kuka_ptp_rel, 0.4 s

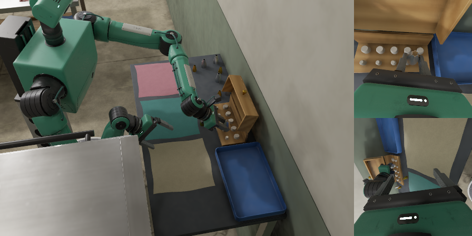R joints 21 14 -8 140 -156 109 -89, 528 -197 993, 68 24 -69, -60 -36 -71, 110. L joints 83 5 -94 74 35 -80 88, 785 -35 927, 73 17 -66, 21 -98 -2, 31. Torso joints 608. Base. Camera 750 -1061 2126, -12 65 -75, 99 17 0

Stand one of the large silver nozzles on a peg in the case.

L: PTP_REL {A1 -1.29, A2 -4.82, A3 0.87, A4 -12.45, A5 -0.09, A6 6.01, A7 -4.72}
L: GRIP(27.6)
